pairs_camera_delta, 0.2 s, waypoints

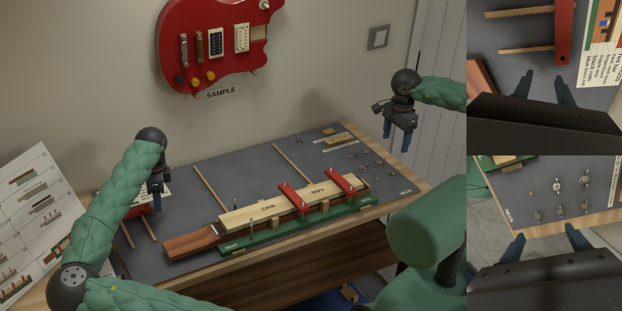R 516 -44 1833, 1 82 57, -44 -51 74, 80. L -222 136 1688, 1 82 57, -14 -56 81, 44. Base. Camera 1150, -1 -82 -57

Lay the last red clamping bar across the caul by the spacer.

R: position x=+0 y=+0 z=+0 | L: position x=-58 y=+4 z=+0 rotation rx=+0.1 ry=-8.8 rz=-5.7 | base forward=+0 left=+0 turn_left=+0.0
